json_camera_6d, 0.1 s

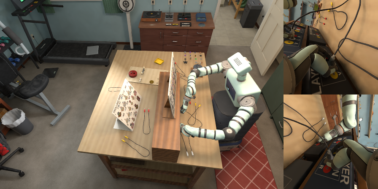R 344 145 1500, -42 55 72, -11 75 -65, 0, tips 19 33 90, 15 53 91, 5 38 53. L 331 318 1512, -30 59 75, -14 75 -64, 0, tips 18 -31 88, 16 -49 92, 5 -38 53. Base. Camera 1413, -6 -65 -76
{"right": {"position": [0.344, 0.145, 1.500], "rotation": [0.899, 0.354, 0.259, -0.110, 0.753, -0.648], "gripper": 0.000, "thumb": [0.019, 0.033, 0.090], "index": [0.015, 0.053, 0.091], "middle": [0.005, 0.038, 0.053]}, "left": {"position": [0.331, 0.318, 1.512], "rotation": [0.944, 0.297, 0.144, -0.138, 0.753, -0.643], "gripper": 0.000, "thumb": [0.018, -0.031, 0.088], "index": [0.016, -0.049, 0.092], "middle": [0.005, -0.038, 0.053]}, "base": [0.000, 0.000, 0.000]}

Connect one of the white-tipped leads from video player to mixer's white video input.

{"right": {"position": [0.340, 0.146, 1.503], "rotation": [0.899, 0.354, 0.257, -0.111, 0.753, -0.648], "gripper": 0.000, "thumb": [0.018, 0.052, 0.077], "index": [0.019, 0.034, 0.079], "middle": [0.005, 0.038, 0.053]}, "left": {"position": [0.328, 0.312, 1.517], "rotation": [0.942, 0.308, 0.132, -0.158, 0.755, -0.636], "gripper": 0.000, "thumb": [0.017, -0.049, 0.078], "index": [0.019, -0.029, 0.078], "middle": [0.005, -0.038, 0.052]}, "base": [0.000, 0.000, 0.001]}
